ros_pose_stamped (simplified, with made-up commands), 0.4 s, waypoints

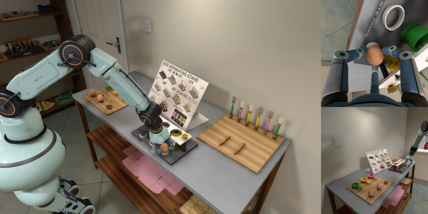R 421 -434 870, 29 -1 -96, 96 -4 29, 39, tips 0 -27 146, 23 15 146, -23 15 147. Base. Camera -95 -953 1596, 58 60 -55, 71 -70 -2
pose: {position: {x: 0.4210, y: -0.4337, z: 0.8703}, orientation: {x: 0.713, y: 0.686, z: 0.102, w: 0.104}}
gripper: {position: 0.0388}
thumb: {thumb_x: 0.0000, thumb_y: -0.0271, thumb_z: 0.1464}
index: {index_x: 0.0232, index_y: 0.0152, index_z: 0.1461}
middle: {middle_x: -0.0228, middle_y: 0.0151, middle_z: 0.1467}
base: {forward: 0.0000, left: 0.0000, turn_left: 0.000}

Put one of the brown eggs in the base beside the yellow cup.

pose: {position: {x: 0.4210, y: -0.4339, z: 0.8704}, orientation: {x: 0.713, y: 0.686, z: 0.102, w: 0.105}}
gripper: {position: 0.0364}
thumb: {thumb_x: 0.0000, thumb_y: -0.0272, thumb_z: 0.1464}
index: {index_x: 0.0228, index_y: 0.0148, index_z: 0.1461}
middle: {middle_x: -0.0227, middle_y: 0.0148, middle_z: 0.1468}
base: {forward: 0.0001, left: -0.0002, turn_left: 0.000}
